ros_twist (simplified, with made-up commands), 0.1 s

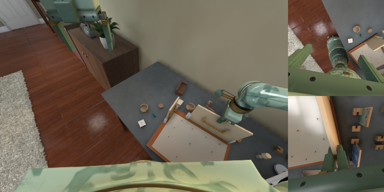R 312 -386 157, -1 -2 -100, 77 -64 1, 8. L 434 152 471, 0 0 -100, 0 -100 0, 110. Base. Head -2 54. Camera 117 -2 637, 59 -2 -80, -3 -100 0

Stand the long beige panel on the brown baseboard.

right_twist: {linear: {x: -0.004, y: -0.002, z: -0.005}, angular: {x: 0.00, y: 0.00, z: 0.00}}
right_gripper: {position: 0.023}
left_twist: {linear: {x: 0.000, y: 0.000, z: 0.000}, angular: {x: 0.00, y: 0.00, z: 0.00}}
left_gripper: {position: 0.110}
cmd_vel: {linear: {x: 0.000, y: 0.000}, angular: {z: 0.00}}
head: {pan: 0.00, tilt: 0.00}
